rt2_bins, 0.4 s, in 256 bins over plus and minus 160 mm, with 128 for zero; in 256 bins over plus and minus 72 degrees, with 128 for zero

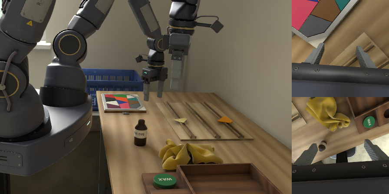R 445 -27 1046, 0 0 -100, 0 -100 0, 110. L 323 453 854, 0 0 -100, 53 85 0, 74. Base. Camera 500 -893 1244, -15 95 -28, 98 17 7

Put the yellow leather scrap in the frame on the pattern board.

0 128 128 128 128 128 128 0 217 100 128 128 128 109 84 128 128 128
